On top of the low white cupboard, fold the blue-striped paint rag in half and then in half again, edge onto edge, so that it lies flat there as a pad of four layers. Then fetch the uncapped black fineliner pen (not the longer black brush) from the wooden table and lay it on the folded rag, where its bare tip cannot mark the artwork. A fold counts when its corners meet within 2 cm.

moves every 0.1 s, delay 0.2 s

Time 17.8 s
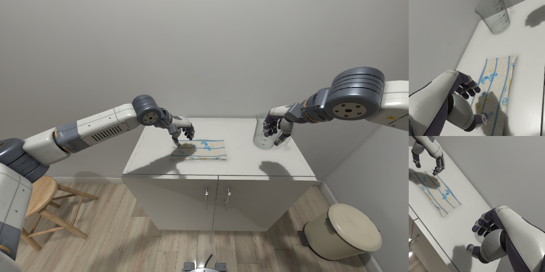C544 R554582333500600500466500594027t515526625i521567625m504568625r488567621l472570609e633536265 L479610358501600502426502432044t515483624i521424626m504424625r487423621l472421609e390571297 E500543

R500500500 L513499509499519500500
L513500509500519500500
L513500509500518500500e519500512
L514500509500518500500e521498513
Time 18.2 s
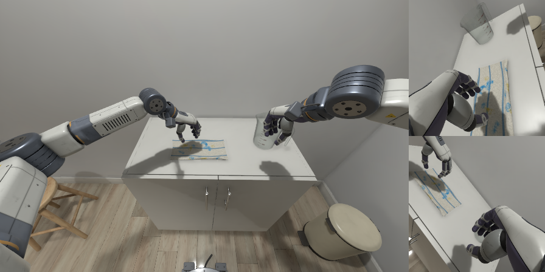C544 R555582333501600500465500594027t515526625i521567625m504568625r488567621l472570609e633536265 L485609362501600500411501454044t515483624i521424626m504424625r487423621l472421609e397571302 E500543

Re500498499 L513500509500518501500
L513500509500519501500
L513499509500518500500
L511500507500515500500
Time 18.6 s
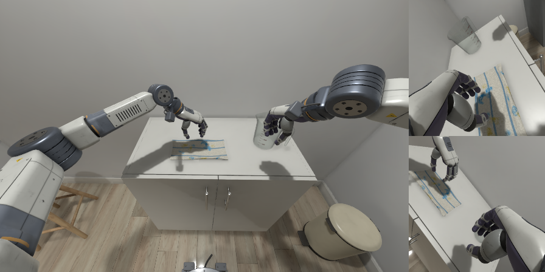C544 R554582333501600500465500594027t515526625i521567625m504568625r488567621l472570609e633536265 L490609365500600500402500478044t515483624i521424626m504424625r487423621l472421609e405570307 E500543

L509501505500511500500
L506500504501508500500
L504499503501505500500
hold
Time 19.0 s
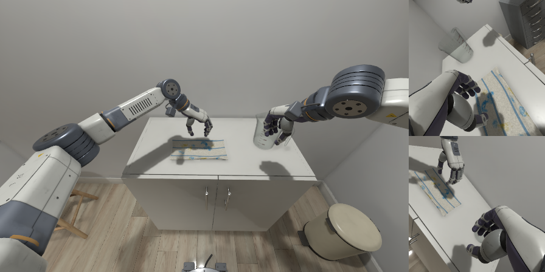C544 R554582333501600500465500594027t515526625i521567625m504568625r488567621l472570609e633535265 L494609368500600500400500499044t515483624i521424626m504424625r487423621l472421609e416571312 E500543

L501500500500501500500
hold
hold
L498507499
L497514498
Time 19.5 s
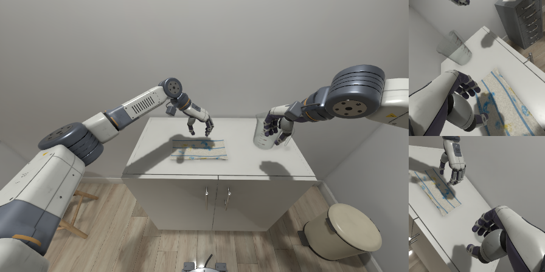C544 R554582333501600500465500594027t515526625i521567625m504568625r488567621l472570609e633535265 L495609369500600500400500501044t515483624i521424626m504424625r487423621l472421609e417571312 E500543

L496523496500499500500
L496528495
L496531495500499501500
L497530497
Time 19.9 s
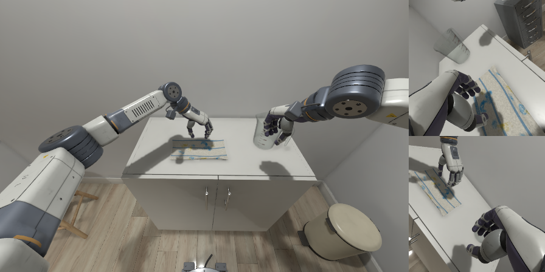C544 R554582333501600500465500594027t515526625i521567625m504568625r488567621l472570609e633535265 L494614368500600500400500501044t515483624i521424626m504424625r487423621l472421609e416573311 E500543

L498527498500499500500
L499522499e500508498
L500516499e501504500
L500511500
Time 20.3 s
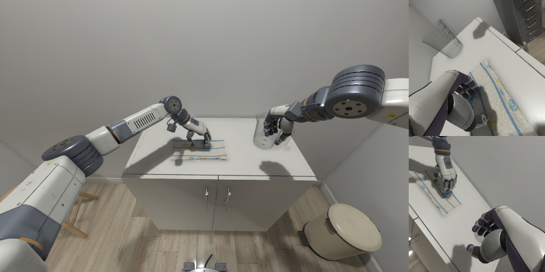C544 R554582333501600500465500594027t515526625i521567625m504568625r488567621l472570609e633535265 L493626366500600500400500499044t515483624i521424626m504424625r487423621l472421609e415580309 E500543

L500506500
L500502500
hold
hold
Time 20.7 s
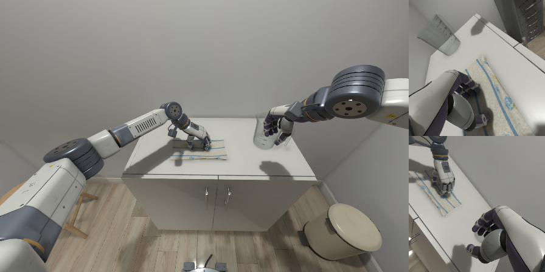C544 R554582333501600500465500594027t515526625i521567625m504568625r488567621l472570609e633535265 L493631366500600500400500499044t515483624i521424626m504424625r487423621l472421609e415581309 E500543

Lt500495500i500506500m500505500r500505500l500505500
L500503500
Lt500495500i500506500m500505500r500505500
Lt500496500i500506500m500505500r500505500l500505500
Lt500496500i500506500m500505500r500505500l500505500
Lt500496500i500506500m500505500r500505500l501505500
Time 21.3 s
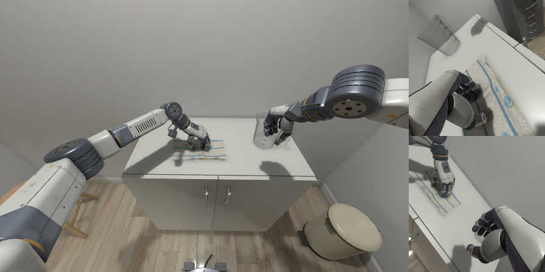C544 R554582333501600500465500594027t515526625i521567625m504568625r488567621l472570609e633536265 L493631366500600500400500499036t515479624i521428626m504429625r487428621l472426609e415581309 E500543

Lt500495500i500507500m500505500r500505500l501505500
Lt500495500i500507500m500505500r500505500l500505500
L499504500t500495500i500507500m500505500r500505500l500505500
Lt500495500i500507499m500505500r500505500l500505500
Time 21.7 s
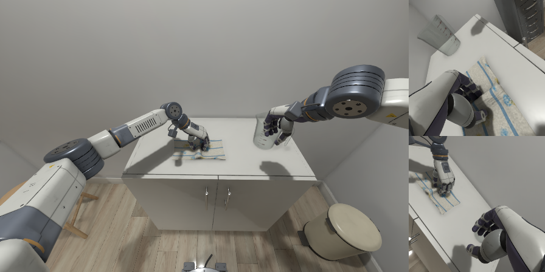C544 R554582333501600500465500594027t515526625i521567625m504568625r488567621l472570609e633535265 L493631366500600500400500499025t515475625i521435626m504435625r487434621l473432609e415581309 E500543

Lt500495500i500507499m500505500r500505500l500506500
Lt500495500i500506500m500505500r500505500l500506500
L499503500t500494500i500505500m500505500r500505500l500506500
Lt500494500i500505500m500505500r500505500l500506500
